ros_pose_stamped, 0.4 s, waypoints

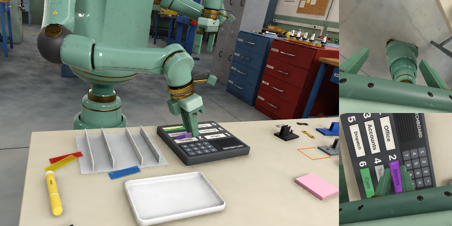R 551 -209 56, 25 31 -92, 85 -52 6, 21. L 379 172 226, 0 0 -100, 0 -100 0, 110. Camera 815 -852 381, -44 82 -38, 85 52 14
right_pose: {position: {x: 0.5510, y: -0.2093, z: 0.0558}, orientation: {x: -0.851, y: -0.486, z: -0.187, w: 0.074}}
right_gripper: {position: 0.0210}
left_pose: {position: {x: 0.3790, y: 0.1720, z: 0.2262}, orientation: {x: -1.000, y: 0.000, z: 0.000, w: 0.000}}
left_gripper: {position: 0.1100}

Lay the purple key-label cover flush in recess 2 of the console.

right_pose: {position: {x: 0.5509, y: -0.2098, z: 0.0493}, orientation: {x: -0.851, y: -0.485, z: -0.187, w: 0.074}}
right_gripper: {position: 0.0151}
left_pose: {position: {x: 0.3789, y: 0.1721, z: 0.2262}, orientation: {x: -1.000, y: 0.000, z: 0.000, w: 0.000}}
